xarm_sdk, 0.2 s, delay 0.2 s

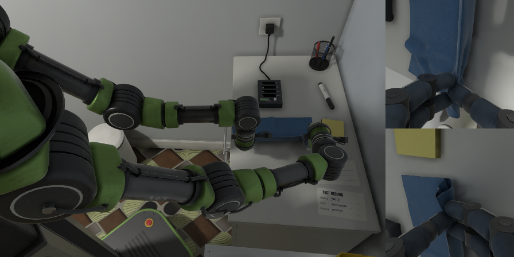R 745 -272 607, 38 39 -84, -59 -60 -55, 0, tips 0 -7 146, 12 4 147, -12 5 147. L 586 -115 608, 41 42 -81, -57 -57 -59, 0, tips 0 7 145, 12 -4 147, -12 -4 147. Camera 147 -516 1480, 30 51 -81, 77 -62 -11
right.set_servo_cartesian([745.3, -272.0, 607.4, -146.9, 0.1, -44.6])
right.set_gripper_position(0)
right.move_thumb(0.0, -7.0, 145.9)
right.move_index(11.5, 4.2, 147.3)
right.move_middle(-11.5, 4.5, 147.5)
left.set_servo_cartesian([586.3, -115.0, 608.5, -144.0, 0.2, -44.9])
left.set_gripper_position(0)
left.move_thumb(0.0, 7.5, 145.4)
left.move_index(11.5, -4.0, 146.9)
left.move_middle(-11.5, -4.1, 147.0)

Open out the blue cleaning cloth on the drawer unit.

right.set_servo_cartesian([725.9, -291.7, 588.4, -153.3, 0.2, -44.6])
right.move_thumb(0.0, 5.5, 140.1)
right.move_index(11.5, -4.8, 143.2)
right.move_middle(-11.5, -5.4, 143.2)
left.set_servo_cartesian([567.2, -133.5, 588.9, -150.4, 0.1, -44.9])
left.move_thumb(0.0, -4.7, 139.8)
left.move_index(11.5, 5.7, 142.1)
left.move_middle(-11.5, 5.6, 142.2)
